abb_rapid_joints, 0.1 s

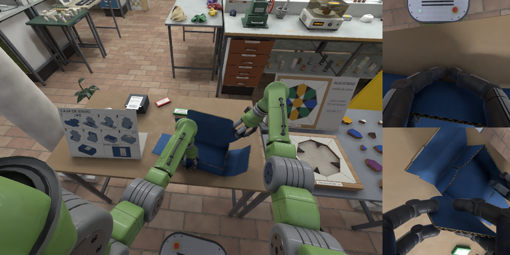R joints -2 26 46 29 71 -136 -70, 601 -98 166, -12 32 -94, -60 73 33, 16, tips 18 -16 131, 18 16 131, -18 17 131, -18 -16 131. L joints -9 -10 61 39 47 -121 -40, 466 111 21, -15 -8 -99, 1 100 -8, 2, tips 18 9 147, 18 -9 146, -18 -10 146, -18 9 146. Torso joints 760. Base. Camera 104 15 801, 60 14 -79, 22 -97 0
T_ROB_R: MoveAbsJ [-2.0,26.2,45.9,29.1,71.0,-136.0,-70.2], vmax, fine, tool0;
T_ROB_R: g_MoveTo 15.6;
T_ROB_R: Set_thumb [18.5,-16.1,130.7];
T_ROB_R: Set_index [18.4,15.5,130.7];
T_ROB_R: Set_middle [-18.4,16.8,131.1];
T_ROB_R: Set_ring [-18.4,-16.0,130.6];
T_ROB_L: MoveAbsJ [-8.9,-10.3,61.5,38.9,47.3,-121.1,-40.0], vmax, fine, tool0;
T_ROB_L: g_MoveTo 2.4;
T_ROB_L: Set_thumb [18.2,9.3,147.0];
T_ROB_L: Set_index [18.4,-9.0,146.4];
T_ROB_L: Set_middle [-18.4,-9.5,146.1];
T_ROB_L: Set_ring [-18.4,9.4,146.1];
Set_torso [760.5];
Set_base [0.0,0.0,0.0];

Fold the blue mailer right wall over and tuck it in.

T_ROB_R: MoveAbsJ [-5.0,27.7,43.3,32.0,67.8,-138.9,-81.3], vmax, fine, tool0;
T_ROB_R: g_MoveTo 15.2;
T_ROB_R: Set_thumb [18.4,-15.8,130.6];
T_ROB_R: Set_index [18.4,16.1,131.0];
T_ROB_R: Set_middle [-18.4,17.2,131.4];
T_ROB_R: Set_ring [-18.4,-16.3,130.8];
T_ROB_L: MoveAbsJ [-8.7,-9.0,59.5,37.3,47.4,-120.6,-40.5], vmax, fine, tool0;
T_ROB_L: g_MoveTo 2.7;
T_ROB_L: Set_thumb [18.2,9.5,147.1];
T_ROB_L: Set_index [18.4,-9.8,146.6];
T_ROB_L: Set_middle [-18.4,-9.8,146.1];
T_ROB_L: Set_ring [-18.4,34.0,153.2];
Set_torso [759.6];
Set_base [0.0,-0.1,0.0];
